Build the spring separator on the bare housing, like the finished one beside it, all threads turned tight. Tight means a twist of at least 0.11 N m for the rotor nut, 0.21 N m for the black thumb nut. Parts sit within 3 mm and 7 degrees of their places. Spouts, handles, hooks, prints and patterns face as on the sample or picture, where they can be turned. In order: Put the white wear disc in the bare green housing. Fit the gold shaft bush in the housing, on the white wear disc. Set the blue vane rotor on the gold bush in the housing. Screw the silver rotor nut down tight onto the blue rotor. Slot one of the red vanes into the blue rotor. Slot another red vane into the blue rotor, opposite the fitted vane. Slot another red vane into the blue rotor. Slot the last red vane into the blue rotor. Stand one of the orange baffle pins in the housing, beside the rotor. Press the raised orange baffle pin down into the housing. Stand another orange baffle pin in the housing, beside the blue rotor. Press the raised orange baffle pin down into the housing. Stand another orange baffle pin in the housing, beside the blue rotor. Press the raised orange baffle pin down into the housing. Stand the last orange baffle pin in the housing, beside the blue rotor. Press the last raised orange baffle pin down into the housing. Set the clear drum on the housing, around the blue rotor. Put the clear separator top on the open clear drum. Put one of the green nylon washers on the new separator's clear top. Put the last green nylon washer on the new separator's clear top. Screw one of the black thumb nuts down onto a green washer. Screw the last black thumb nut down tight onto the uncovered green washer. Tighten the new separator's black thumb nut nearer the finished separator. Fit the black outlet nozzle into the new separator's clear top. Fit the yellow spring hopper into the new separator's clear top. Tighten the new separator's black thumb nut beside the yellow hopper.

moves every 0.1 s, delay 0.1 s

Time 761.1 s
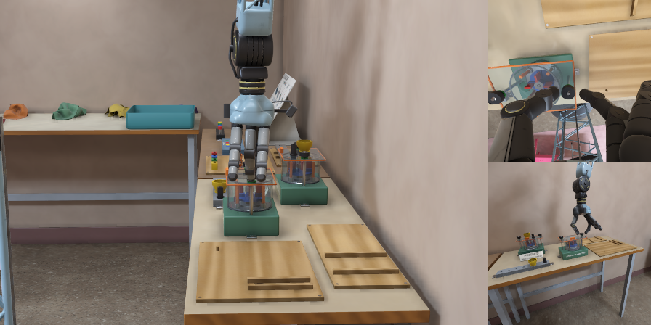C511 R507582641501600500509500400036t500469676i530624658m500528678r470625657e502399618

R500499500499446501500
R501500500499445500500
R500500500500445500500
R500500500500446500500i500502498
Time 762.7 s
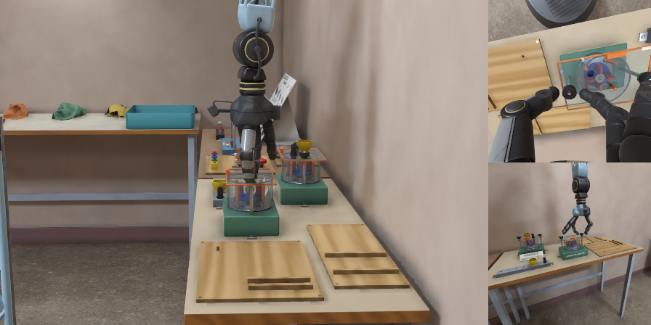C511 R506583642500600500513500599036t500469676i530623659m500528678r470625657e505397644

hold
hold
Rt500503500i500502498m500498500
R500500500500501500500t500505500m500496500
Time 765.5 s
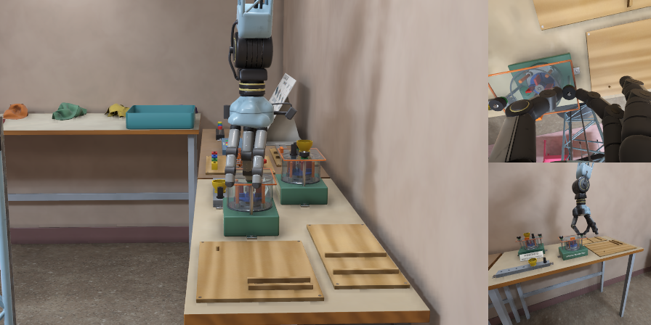C511 R506583641500600500461500408021t500476676i530596676m500520677r470595676e499404604

R500500499500550499500i500498501e486518457
R500500500500549499500
R500499500500548499500
R500500500500547500500
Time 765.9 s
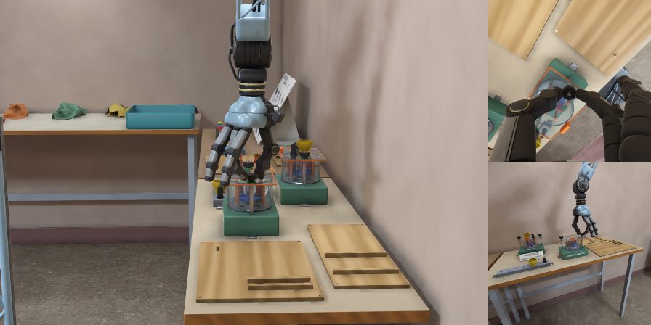C511 R506583641500600500410500457021t500476676i530594677m500520677r470595676e493411589

R500500500500547500500e486519469
R500499500500547499500
R500500500500546499500
R500500500500533499500
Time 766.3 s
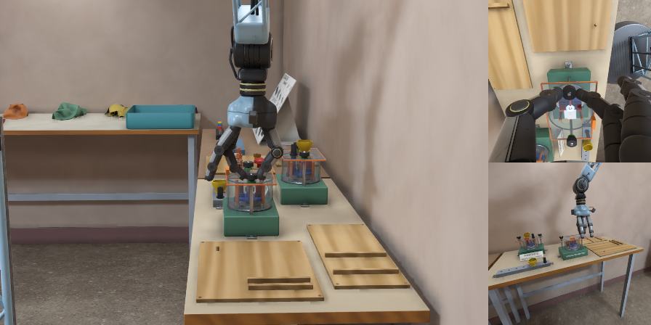C511 R506583641500600500403500523021t500476676i530594677m500520677r470595676e488419577

R500499500500515500500
hold
hold
R499499500500498500500t500510496m500487495
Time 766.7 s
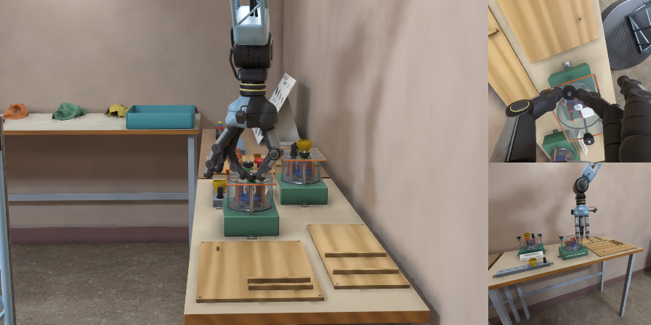C511 R506583641499600500407499536021t500476676i530594677m500521677r470595676e487420576

R499498500500497500500t500505498m500494498
R500498500500494500500t500499500m500500501
R500498500500488500500m500501500e502496504
R499497500500477500500
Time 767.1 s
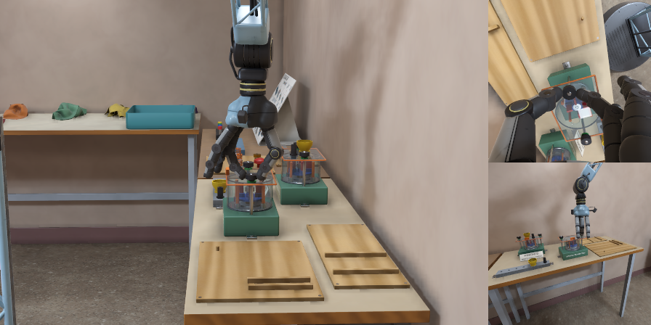C511 R506582642499600500404499527024t500474676i530594677m500522678r470595676e487419577

R499498499500467500500t500499500m500500499
R500498500500459500500t500499500m500501500
R500499500500454500500t500495500i500506497m500505500r500506497
R500499500500452500500t500495500i500517491m500506500r500517491e511482525
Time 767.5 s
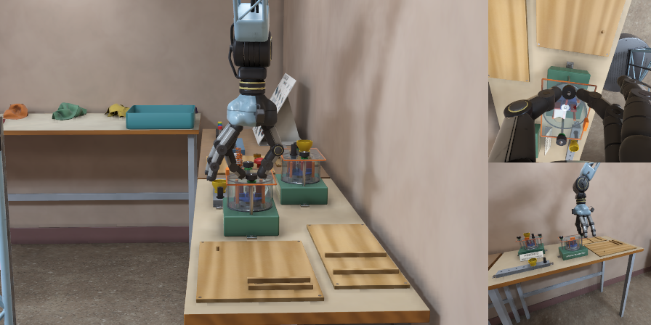C511 R506582641500600500404500472028t500472676i530595676m500524678r470596676e492412585

R500499499500452500500i500517491r500520489
R500499499500452501500i500516490r500519488
R500500500500451501500i500512491r500513490
R501500500500450500500i500509492r500509493
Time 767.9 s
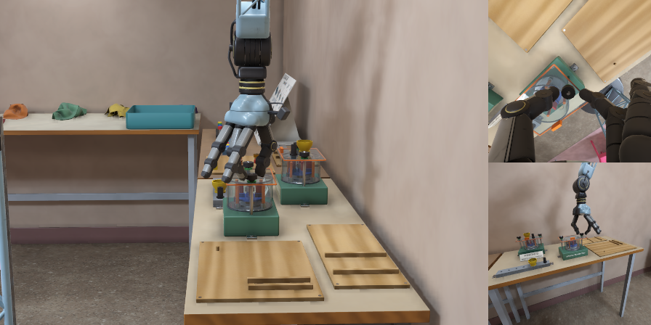C511 R506582641500600500445500416037t500469676i530616664m500528678r470619662e497405598

R500500499500448500500i500508493
R500499499500446501500r500503497e511485545
R501499501500445501500i500504497
R501499501500445500500
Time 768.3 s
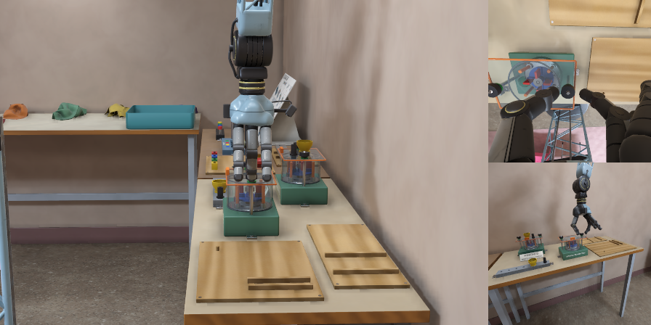C511 R507582641500600500520500402037t500468676i530624657m500529678r470624658e501399615

R500500500500446500500
R500500499500446500500
R501500500500446500500
R500500501499445501500
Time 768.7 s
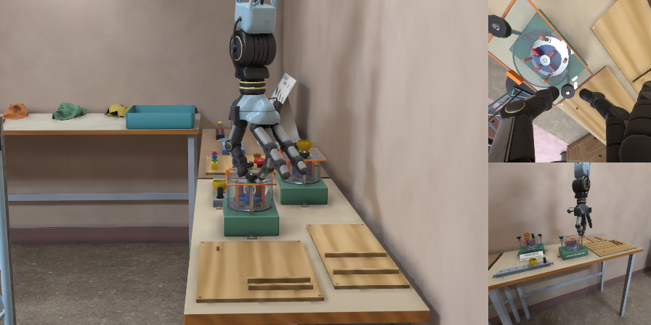C511 R507582641501600501584500446037t500468676i530625657m500529678r470624657e503397629

R500500501499445500500
R500499501500446500500
R499500500500446500500
R499500500500446501500
